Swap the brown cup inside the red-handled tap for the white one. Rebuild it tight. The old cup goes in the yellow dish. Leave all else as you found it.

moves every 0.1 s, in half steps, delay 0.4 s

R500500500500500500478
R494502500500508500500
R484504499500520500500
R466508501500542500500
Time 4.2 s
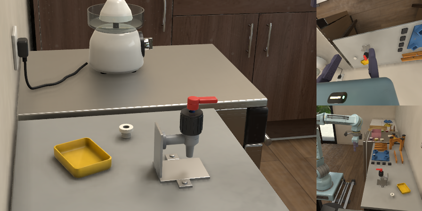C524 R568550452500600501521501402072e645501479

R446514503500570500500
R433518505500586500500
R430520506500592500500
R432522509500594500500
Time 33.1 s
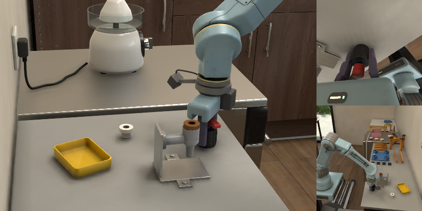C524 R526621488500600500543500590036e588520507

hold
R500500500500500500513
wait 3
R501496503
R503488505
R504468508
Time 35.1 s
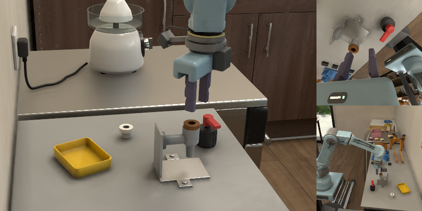C524 R518593467500600500551500586040e591516496

hold
hold
hold
R500508500
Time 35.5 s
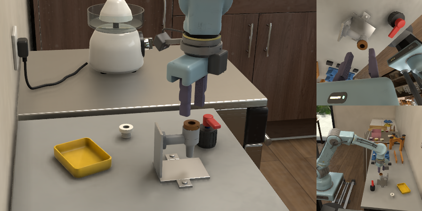C524 R516593462500600500553500585040e588517493

R500516500
R500526500
R500530500
R500528500
R500520500500500500496
R497510495
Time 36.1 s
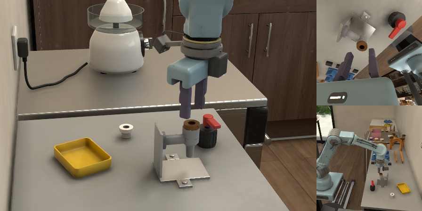C524 R516595462500600500553500585040e587518493

R494504492
hold
hold
R500500500500500500488
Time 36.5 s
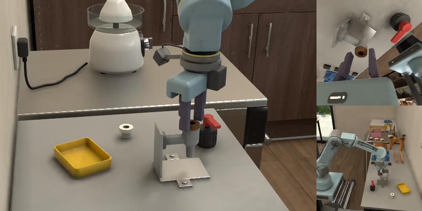C524 R516600462500600500553500585037e585519493

hold
hold
hold
hold
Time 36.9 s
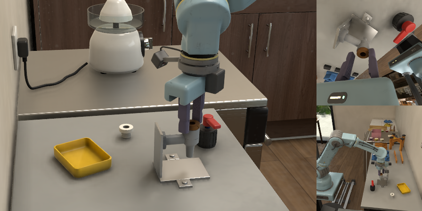C524 R516601461500600500553500585034e585520493

R500500500500500500496
hold
hold
R500488500
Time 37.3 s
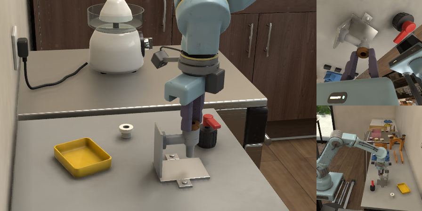C524 R516601461500600500553500585027e585520493

R498476499500502500500
R489468501500506500500
R472470503500510500500
R441486505500522500500
